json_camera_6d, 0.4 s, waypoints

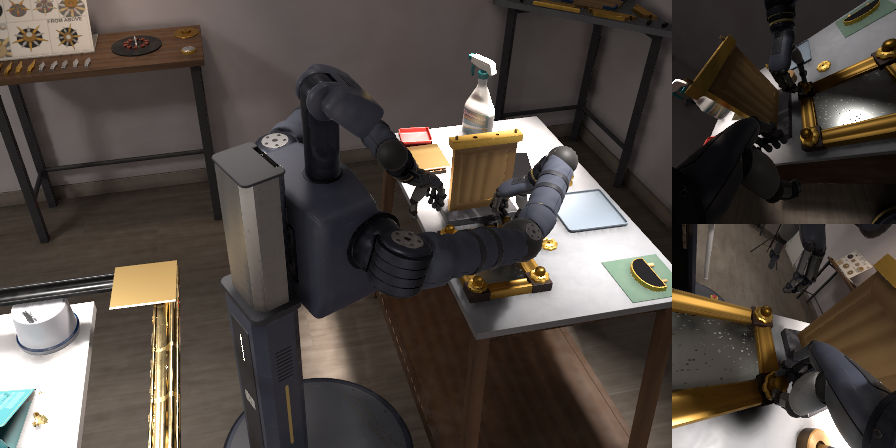R 449 -13 1799, 2 80 60, -91 -24 35, 17, tips 15 31 124, 21 64 125, 4 62 125, -12 58 122, -28 61 109. L 230 -34 1751, 2 80 60, -83 35 -43, 58, tips 15 -10 124, 21 -84 126, 4 -83 125, -12 -84 122, -28 -86 109. Base. Camera 1887, -2 -80 -60
{"right": {"position": [0.449, -0.013, 1.799], "rotation": [-0.419, 0.555, -0.719, -0.908, -0.236, 0.347], "gripper": 0.017, "thumb": [0.015, 0.031, 0.124], "index": [0.021, 0.064, 0.125], "middle": [0.004, 0.062, 0.125], "ring": [-0.012, 0.058, 0.122], "little": [-0.028, 0.061, 0.109]}, "left": {"position": [0.230, -0.034, 1.751], "rotation": [0.557, 0.492, -0.670, -0.830, 0.350, -0.434], "gripper": 0.058, "thumb": [0.015, -0.010, 0.124], "index": [0.021, -0.084, 0.126], "middle": [0.004, -0.083, 0.125], "ring": [-0.012, -0.084, 0.122], "little": [-0.028, -0.086, 0.109]}, "base": [0.000, 0.000, 0.000]}

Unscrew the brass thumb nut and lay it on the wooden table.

{"right": {"position": [0.449, -0.014, 1.798], "rotation": [-0.440, 0.549, -0.711, -0.898, -0.250, 0.363], "gripper": 0.020, "thumb": [0.015, 0.029, 0.124], "index": [0.022, 0.066, 0.125], "middle": [0.004, 0.065, 0.125], "ring": [-0.012, 0.061, 0.122], "little": [-0.028, 0.064, 0.109]}, "left": {"position": [0.229, -0.034, 1.751], "rotation": [0.557, 0.493, -0.669, -0.830, 0.355, -0.430], "gripper": 0.058, "thumb": [0.015, -0.010, 0.124], "index": [0.021, -0.084, 0.126], "middle": [0.004, -0.083, 0.125], "ring": [-0.012, -0.084, 0.122], "little": [-0.028, -0.086, 0.109]}, "base": [0.000, 0.000, 0.001]}
